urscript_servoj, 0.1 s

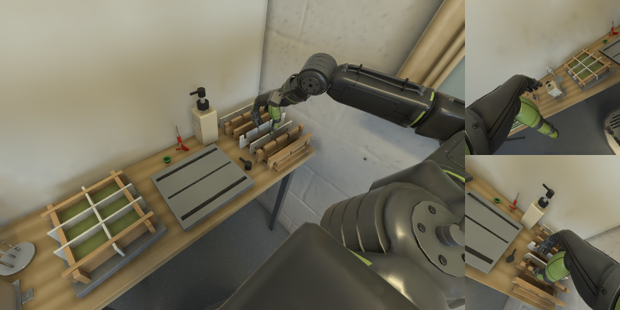R joints 111 102 -107 120 74 -61 23, 387 -448 937, 1 0 -100, 100 -3 1, 36, tips 15 21 124, 23 72 125, 7 72 125, -10 40 66, -21 39 60. L joints 27 116 32 135 -58 86 -127, 249 259 1177, 0 0 -100, -100 0 0, 96, tips 15 12 123, 21 -106 124, 4 -106 125, -13 -107 122, -28 -104 102. Torso joints 370. Base. Head -41 47. Camera 79 -53 1338, 51 -45 -73, -66 -75 0
servoj([1.9417, 1.7773, -1.8699, 2.0923, 1.2943, -1.0560, 0.4075]) # right
rq_move(160) # right
set_thumb([0.015, 0.021, 0.124]) # right
set_index([0.023, 0.072, 0.125]) # right
set_middle([0.007, 0.072, 0.125]) # right
set_ring([-0.010, 0.040, 0.066]) # right
set_little([-0.021, 0.039, 0.060]) # right
servoj([0.4722, 2.0244, 0.5597, 2.3557, -1.0053, 1.4934, -2.2099]) # left
rq_move(0) # left
set_thumb([0.015, 0.012, 0.123]) # left
set_index([0.021, -0.106, 0.124]) # left
set_middle([0.004, -0.106, 0.125]) # left
set_ring([-0.013, -0.107, 0.122]) # left
set_little([-0.028, -0.104, 0.102]) # left
set_torso([0.370])
set_base([0.000, 0.000, 0.0000])
set_head([-0.7158, 0.8224])

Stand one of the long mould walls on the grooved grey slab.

servoj([1.9588, 1.8090, -1.9425, 1.9499, 1.3491, -0.9701, 0.2346]) # right
rq_move(202) # right
set_thumb([0.015, 0.025, 0.124]) # right
set_index([0.023, 0.068, 0.125]) # right
set_middle([0.007, 0.068, 0.125]) # right
set_ring([-0.010, 0.040, 0.065]) # right
set_little([-0.022, 0.039, 0.060]) # right
servoj([0.4729, 2.0225, 0.5580, 2.3591, -1.0074, 1.4926, -2.2081]) # left
set_base([0.000, 0.000, -0.0002])
